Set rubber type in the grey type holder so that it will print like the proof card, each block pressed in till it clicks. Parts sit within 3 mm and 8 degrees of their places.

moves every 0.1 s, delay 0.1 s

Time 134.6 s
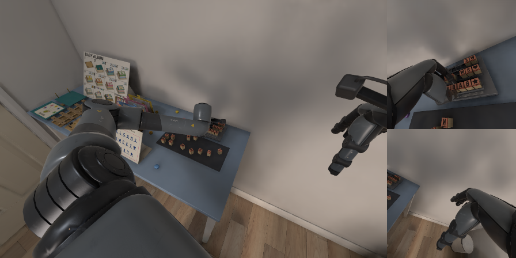C546 R573560298500600500565500576096t517487622i529606623m506607625r482607621e616526213 L518643396501600502486502401005t516468623i525439624m506455563r486457556e432573338

Lt500502500i500498500
Lt500503500i500498500
Lt500502500i500498500
Li500498500
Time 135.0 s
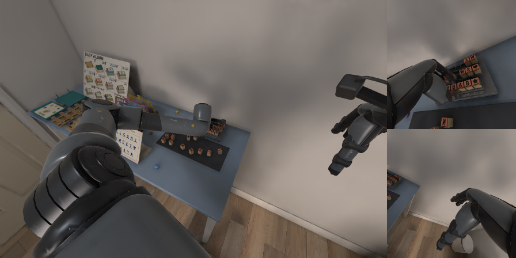C546 R573560298500600500565500576096t517487622i529606623m506607625r482607621e616526213 L518643396501600502486502401008t516471623i525438624m506455563r486457556e432573338

L500500500i500498500
hold
Li500498500
L500499500
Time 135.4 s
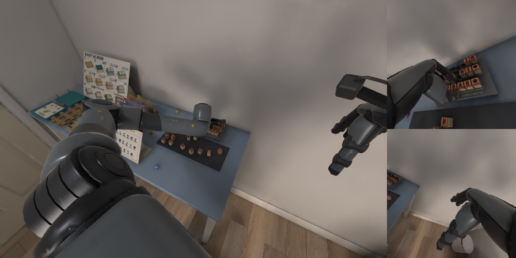C546 R573560298500600500565500576096t517487622i529606623m506607625r482607621e616526213 L518643396501600502486502401008t516471623i525437624m506455563r486457556e432573338

Li500498501
L500497500
L500493500
L500487500m500501502r500501502
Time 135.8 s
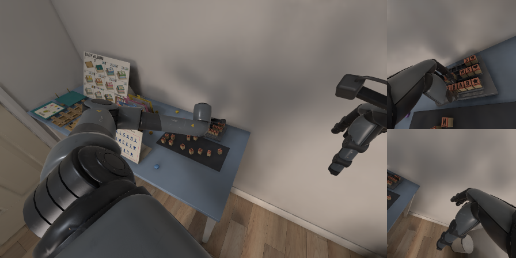C546 R573560298500600500565500576096t517487622i529606623m506607625r482607621e616526213 L518642396501600502486502401009t516471623i525435625m506455563r486457556e431572338

L500481500t501501500m500500506r500501505
L497483495500496500500t501502501m500499507r500500506
L492491486500487500500m500500506r500501505e497495500
L486498476499478500500i500499500m500500505r500501505
